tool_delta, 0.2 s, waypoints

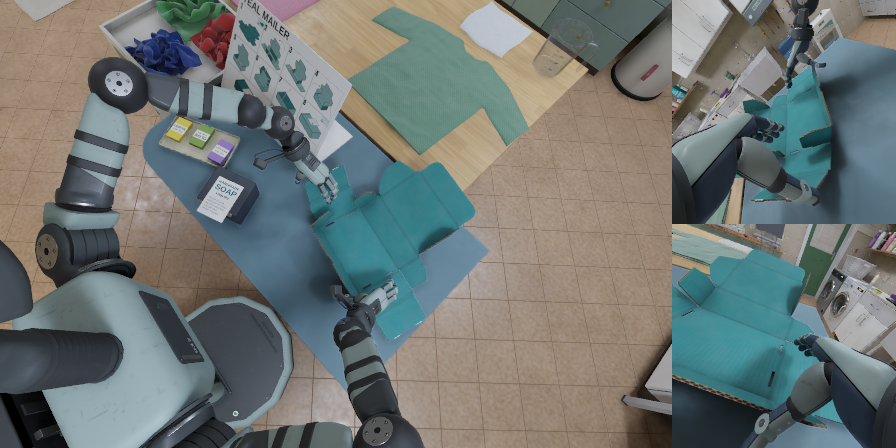R 128 908 145, -19 88 43, 94 4 33, 81, tips 13 -31 89, 17 110 90, 4 111 91, -10 110 88. L -9 822 381, 1 99 -11, -84 7 53, 81, tips 12 10 103, 18 -89 104, 3 -90 105, -10 -90 102. Base. Camera 1814, 5 94 33, 100 -6 0

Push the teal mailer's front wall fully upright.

R500500500t500500500m500500500r500500500 L516472504498501481500t500500500i500500500m500500500r499500500
